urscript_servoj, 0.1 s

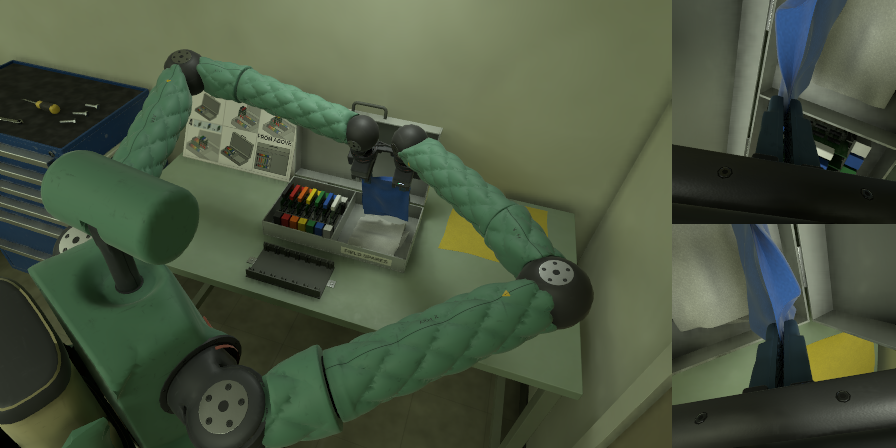R joints 108 32 -100 103 -91 69 137, 821 -1 1038, 33 20 -92, 83 39 39, 3. L joints 113 35 -105 111 84 -83 9, 776 92 1036, 37 13 -92, -83 -39 -39, 4. Torso joints 565. Base. Camera -61 -563 1835, 54 50 -68, 70 -71 3
servoj([1.8845, 0.5576, -1.7408, 1.7930, -1.5806, 1.1981, 2.3851]) # right
rq_move(248) # right
servoj([1.9748, 0.6155, -1.8280, 1.9321, 1.4598, -1.4573, 0.1657]) # left
rq_move(246) # left
set_torso([0.565])
set_base([0.000, 0.000, 0.0000])

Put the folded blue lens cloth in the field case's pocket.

servoj([1.8705, 0.5531, -1.7525, 1.7934, -1.6207, 1.1546, 2.4035]) # right
rq_move(255) # right
servoj([1.9636, 0.6223, -1.8435, 1.9362, 1.4122, -1.4408, 0.1715]) # left
rq_move(242) # left
